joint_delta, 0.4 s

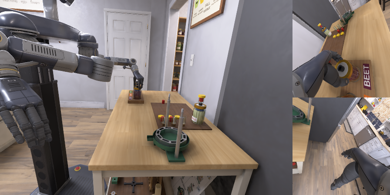R joints -11 78 84 131 -47 -107 -92, 320 -398 209, 0 0 -100, 96 -30 0, 96, tips 15 -12 123, 21 106 124, 4 106 125, -13 107 122, -28 104 102. L joints 105 80 -90 73 117 -76 -77, 332 548 141, 0 0 -100, -77 64 0, 64, tips 15 -9 125, 24 -87 126, 6 -88 125, -10 -40 63, -21 -40 57. Torso joints 593. Base. Camera 661 -646 406, -19 94 -28, 98 21 5

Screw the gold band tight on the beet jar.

R496501497501497501503500t500500500 L307518480273500233065485t503459490i498523497m500523495r500500497l500500497 T499 B500500500
